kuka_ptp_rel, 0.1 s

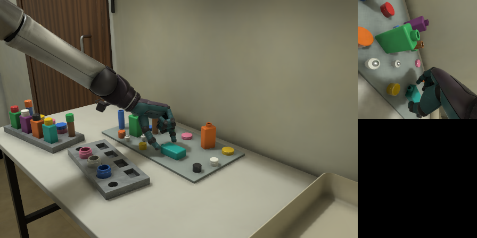R joints -41 41 -38 97 -44 25 42, 622 -4 40, -2 -60 -80, 100 -2 0, 32, tips 15 14 124, 15 79 125, 6 44 74, -10 40 66, -21 39 60. Torso joints 632. Base. Camera 32 -572 430, 70 61 -37, 66 -75 1

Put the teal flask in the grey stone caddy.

PTP_REL {A1 0.06, A2 0.38, A3 -0.27, A4 0.20, A5 -0.15, A6 -0.62, A7 0.35}
GRIP(32.6)
